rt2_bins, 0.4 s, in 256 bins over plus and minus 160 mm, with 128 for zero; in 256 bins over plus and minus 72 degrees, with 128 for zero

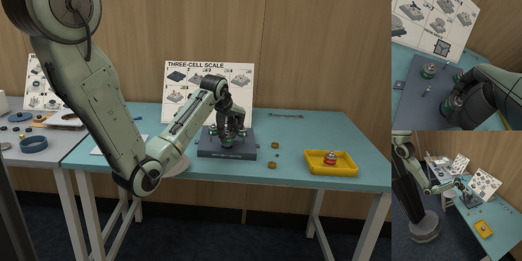R 612 207 927, 5 2 -100, 93 36 5, 31, tips 20 29 148, 31 80 150, 8 78 150, -14 52 68. Base. Camera 19 -536 1405, 47 77 -44, 86 -52 0

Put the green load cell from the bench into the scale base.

0 129 128 122 128 129 128 219 128 128 128 128 128 128 128 128 128 128 128 128 128 128 128
